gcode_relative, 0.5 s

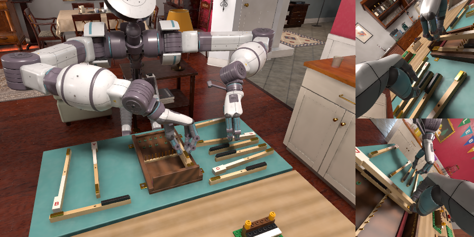R 777 134 108, 28 14 -95, -19 98 9, 7, tips 21 43 154, 29 71 156, 5 70 154. L 700 349 88, 22 8 -97, -94 29 -19, 21, tips 21 -37 154, 30 -78 155, 6 -79 155. Base. Camera 1414 -12 651, -83 16 -54, 18 98 1

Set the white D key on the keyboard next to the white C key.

T1 G91 G1 X0.1 Y0.1 Z-2.4 A0.0 B0.0 C0.0 S0.0
T2 G91 G1 X-20.7 Y65.6 Z-16.2 A-0.7 B7.0 C21.4 S21.1
